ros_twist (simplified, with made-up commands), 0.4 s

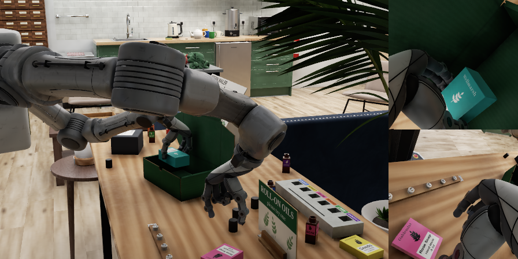R 450 -453 109, 2 -10 -99, -23 97 -10, 45, tips 12 9 132, 16 93 134, 7 47 80, -11 44 71. L 615 44 89, -11 28 -95, -99 0 11, 50, tips 13 -16 134, 25 -83 135, 7 -82 135, -11 -81 131. Base. Camera -139 -1224 571, 53 81 -26, 83 -55 -1

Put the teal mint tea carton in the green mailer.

right_twist: {linear: {x: 0.000, y: 0.000, z: 0.000}, angular: {x: 0.00, y: 0.00, z: 0.00}}
right_gripper: {position: 0.045}
right_thumb: {thumb_x: 0.000, thumb_y: 0.000, thumb_z: 0.000}
right_index: {index_x: 0.000, index_y: 0.000, index_z: 0.000}
right_middle: {middle_x: 0.000, middle_y: 0.000, middle_z: 0.000}
right_ring: {ring_x: 0.000, ring_y: 0.000, ring_z: 0.000}
left_twist: {linear: {x: -0.002, y: 0.001, z: -0.116}, angular: {x: 0.00, y: 0.00, z: 0.00}}
left_gripper: {position: 0.036}
left_thumb: {thumb_x: 0.000, thumb_y: 0.000, thumb_z: 0.000}
left_index: {index_x: 0.000, index_y: 0.000, index_z: 0.000}
left_middle: {middle_x: 0.000, middle_y: 0.000, middle_z: 0.000}
left_ring: {ring_x: 0.000, ring_y: 0.000, ring_z: 0.000}
cmd_vel: {linear: {x: 0.000, y: 0.000}, angular: {z: 0.000}}
